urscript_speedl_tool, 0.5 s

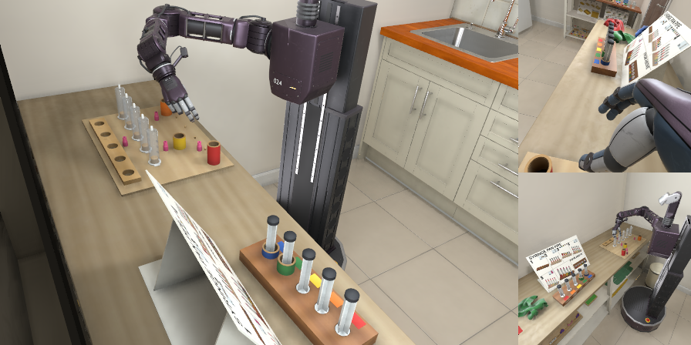R -159 559 1111, 42 90 13, 32 -1 -95, 52, tips 13 7 105, 20 71 105, 5 72 105, -8 34 55, -18 33 50. Base. Camera 765, 3 56 83, 100 -6 0

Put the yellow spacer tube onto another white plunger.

speedl(in_tool([0.000, 0.002, 0.000, 0.00, 0.00, 0.00]), a=5)
rq_move(90)
set_thumb([0.000, 0.000, 0.000])
set_index([0.000, 0.000, 0.000])
set_middle([0.000, 0.000, 0.000])
set_ring([0.000, 0.000, 0.000])
set_little([0.000, 0.000, 0.000])
set_base([-0.036, -0.132, 0.004])
